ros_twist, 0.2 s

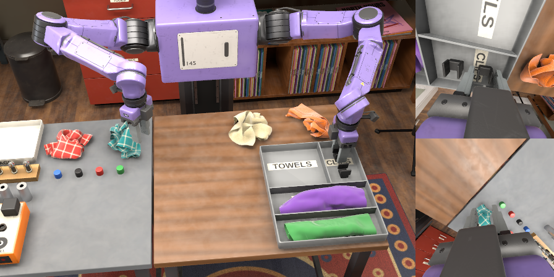R 421 -228 130, 9 0 -100, 82 -57 7, 33. L 465 383 32, 0 0 -100, -100 -2 0, 46. Base. Camera 1461 -80 1177, -69 4 -72, 8 100 -2

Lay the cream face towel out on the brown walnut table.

right_twist: {linear: {x: 0.000, y: 0.000, z: 0.000}, angular: {x: 0.00, y: 0.00, z: 0.00}}
right_gripper: {position: 0.033}
left_twist: {linear: {x: -0.001, y: -0.007, z: 0.127}, angular: {x: 0.00, y: 0.00, z: 0.00}}
left_gripper: {position: 0.046}
cmd_vel: {linear: {x: 0.000, y: 0.000}, angular: {z: 0.00}}
